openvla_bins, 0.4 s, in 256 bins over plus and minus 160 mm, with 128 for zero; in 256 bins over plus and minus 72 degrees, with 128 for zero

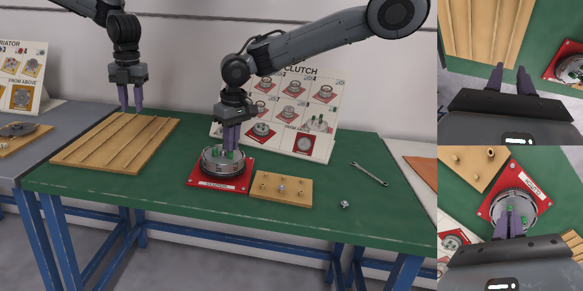R 34 -2 845, -3 89 46, -78 27 -56, 9. L -247 -112 872, -3 89 46, 99 9 -9, 32. Base. Camera 488, 3 -89 -46

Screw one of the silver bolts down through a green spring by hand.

128 128 128 125 208 169 0 128 128 128 128 128 128 86 128 128 128
